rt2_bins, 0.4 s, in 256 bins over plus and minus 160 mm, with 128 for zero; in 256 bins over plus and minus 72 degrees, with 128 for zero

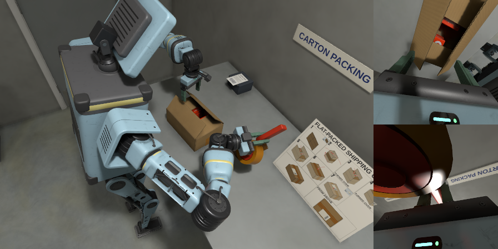R 528 -366 251, 97 -25 -5, 26 94 23, 22. L 394 42 217, 0 0 -100, -93 -36 0, 96. Base. Camera -68 -773 1066, 31 57 -76, 89 -45 2

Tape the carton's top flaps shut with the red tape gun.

0 107 209 180 92 93 175 255 129 122 128 128 129 127 33 128 128 128
